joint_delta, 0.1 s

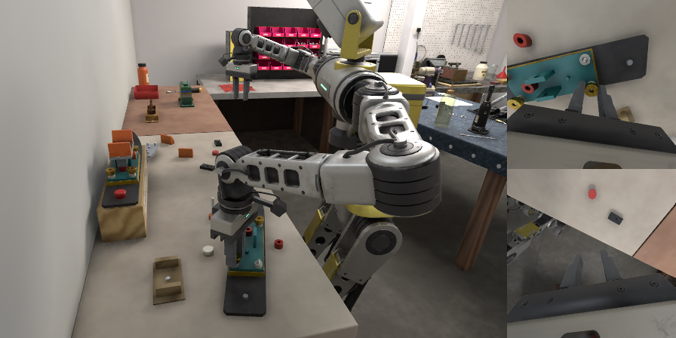R joints 66 84 -47 116 97 -108 -22, 337 -389 212, 0 0 -100, 81 -59 0, 34. L joints 85 81 -101 123 81 -77 -165, 332 339 48, 0 0 -100, 45 89 0, 24. Torso joints 430. Base. Camera 319 908 514, -3 -91 -42, -100 1 3

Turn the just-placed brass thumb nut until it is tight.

L500500500500500500500510 B500500500
